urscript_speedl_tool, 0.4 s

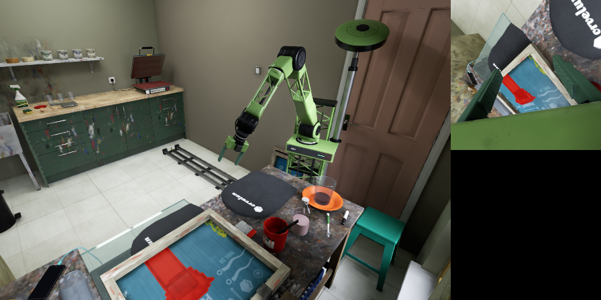R 16 627 1083, -39 92 2, 89 38 25, 91. Base. Camera 1736, 0 46 89, 100 0 0

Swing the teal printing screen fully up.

speedl(in_tool([-0.032, -0.031, 0.151, -0.11, -0.17, 0.68]), a=5)
rq_move(44)
set_base([0.000, 0.000, 0.000])
